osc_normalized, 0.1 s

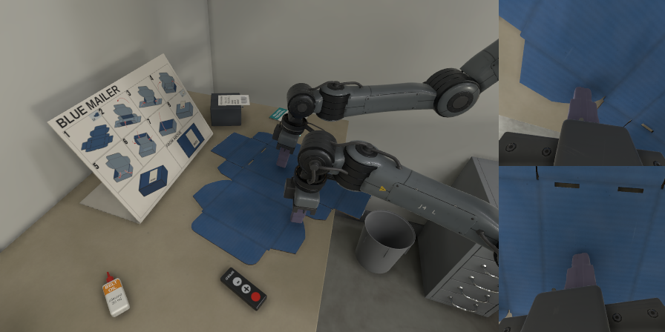R 613 -53 30, 13 4 -99, 0 -100 -4, 0. L 526 137 30, 7 -1 -100, 21 -98 3, 0. Base. Camera 499 599 582, 24 -71 -66, -94 -33 2

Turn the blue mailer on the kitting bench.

[0.007, 0.121, -0.004, 0.012, -0.015, 0.000, 1.00, -0.055, 0.060, -0.003, 0.000, 0.019, 0.120, 1.00, 0.000, 0.000, 0.000]
